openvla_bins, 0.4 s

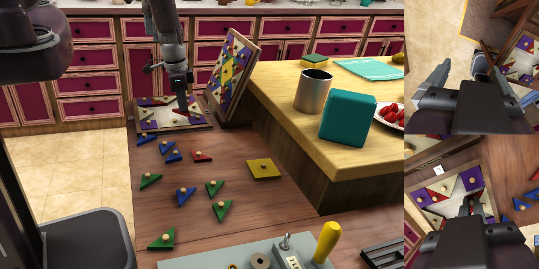R -60 -92 918, 12 82 56, 9 56 -83, 12. L -189 -383 1108, -4 83 56, 42 52 -75, 94. Base. Camera 502, 5 -83 -55

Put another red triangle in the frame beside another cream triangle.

127 139 134 128 131 130 0 128 128 128 128 128 128 255 128 128 128
